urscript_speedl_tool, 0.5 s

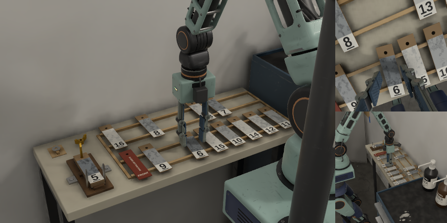R 61 698 1035, 0 100 0, 93 0 36, 44. Base. Camera 738, 0 51 86, 100 1 0

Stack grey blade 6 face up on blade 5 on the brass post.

speedl(in_tool([-0.002, 0.001, 0.017, 0.00, 0.00, 0.00]), a=5)
rq_move(173)
set_base([0.000, 0.000, 0.000])
